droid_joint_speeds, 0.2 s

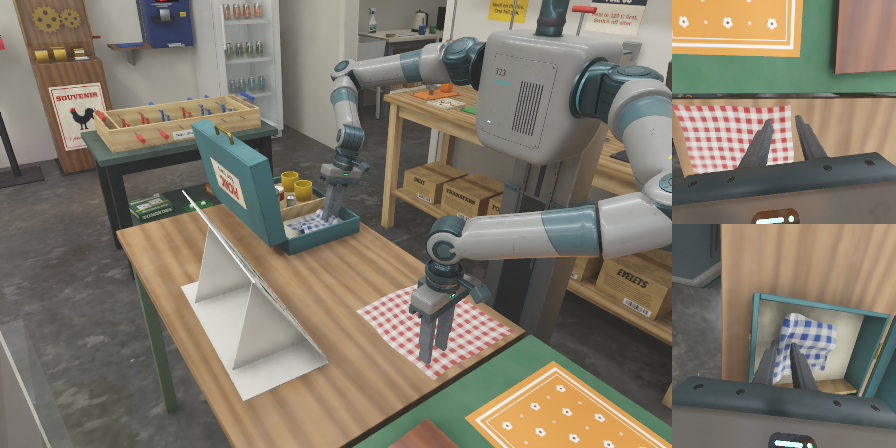R joints 54 70 -89 129 -137 66 -24, 456 -357 834, 28 1 -96, 96 4 28, 23. L joints 79 45 -103 98 -100 72 -23, 594 273 858, -2 0 -100, 98 19 -2, 42. Torso joints 783. Base. Camera 1138 751 1526, -47 -74 -48, -85 53 2

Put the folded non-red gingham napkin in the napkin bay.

[0.01, 0.01, 0.01, 0.01, 0.01, 0.01, 0.00, 0.79, 0.00, 0.00, 0.00, 0.00, 0.00, 0.00, 0.00, 0.67, 0.000, 0.000, 0.000, 0.00]
